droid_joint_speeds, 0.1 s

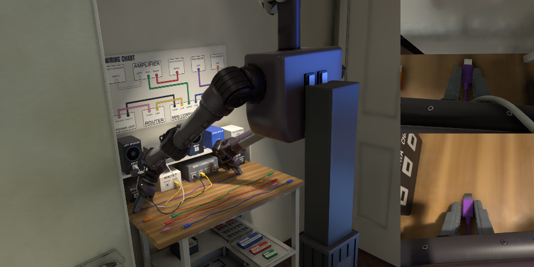R joints 40 -4 -47 28 26 -78 95, 591 -205 866, 7 -59 -81, -99 -12 0, 20. L joints 43 21 -49 37 -34 -69 141, 588 381 866, 5 56 -83, 100 -10 0, 15. Torso joints 916. Base. Camera -696 850 1565, 81 -52 -27, -56 -83 -7

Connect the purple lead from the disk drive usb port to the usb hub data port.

[0.00, 0.00, 0.00, 0.00, 0.00, 0.00, 0.00, 1.00, 0.00, 0.00, 0.00, 0.00, 0.00, 0.00, 0.00, 1.00, 0.000, 0.000, 0.000, 0.00]
